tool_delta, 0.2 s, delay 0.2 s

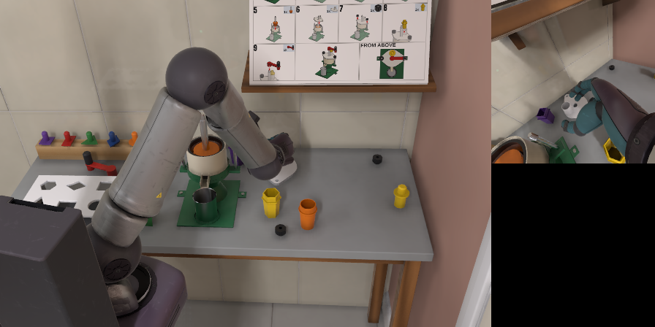R 5 799 1112, -44 58 69, 85 1 53, 52, tips 15 13 124, 24 80 125, 6 80 125, -10 40 66, -21 39 59. Base. Camera 952, -3 61 79, 100 5 0

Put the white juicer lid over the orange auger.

R459570568531501477501t500500500i500500500m500499500r500501499l500500500 B500500500
